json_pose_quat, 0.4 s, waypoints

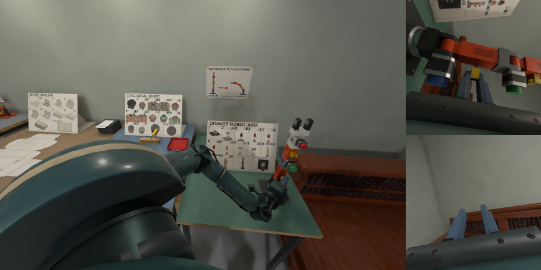R 473 -519 456, 88 -34 33, -36 -93 -1, 31. L 616 151 146, 100 3 0, 0 0 100, 13. Base. Head 52 33. Camera 85 70 648, 52 66 -55, 78 -62 0
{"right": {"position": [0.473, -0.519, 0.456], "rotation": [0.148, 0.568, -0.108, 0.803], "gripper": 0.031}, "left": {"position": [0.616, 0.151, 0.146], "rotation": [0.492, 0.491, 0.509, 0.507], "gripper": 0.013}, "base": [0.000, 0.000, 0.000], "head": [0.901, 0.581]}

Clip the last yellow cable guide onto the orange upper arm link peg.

{"left": {"position": [0.623, 0.152, 0.149], "rotation": [0.500, 0.492, 0.507, 0.500], "gripper": 0.000}, "head": [0.900, 0.581]}
